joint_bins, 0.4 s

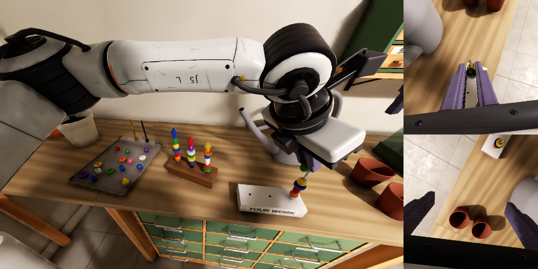R joints 155 55 -125 84 -58 115 -85, 392 -387 327, 0 0 -100, 94 34 0, 128. L joints 112 2 -86 96 -89 61 36, 397 -211 216, 27 -55 -79, -90 -43 -1, 16. Torso joints 306. Base. Head 6 35. Camera 158 9 442, 81 9 -57, 10 -99 0

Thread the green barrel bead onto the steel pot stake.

128 128 128 128 128 128 128 255 126 118 127 112 128 128 121 0 128 128 128 128 128 128
